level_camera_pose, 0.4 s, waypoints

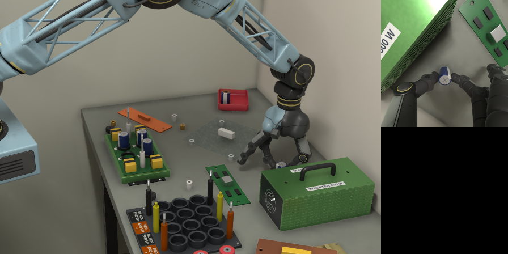R 260 878 1441, 0 100 0, -87 0 49, 22, tips 0 -23 175, 30 104 172, 0 23 177, -30 105 171. Base. Camera 922, 1 47 88, 100 -2 0
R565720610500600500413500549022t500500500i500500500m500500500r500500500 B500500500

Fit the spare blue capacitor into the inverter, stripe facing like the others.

R564716610500600500413500549008t500529486i500495503m500454473r500490505
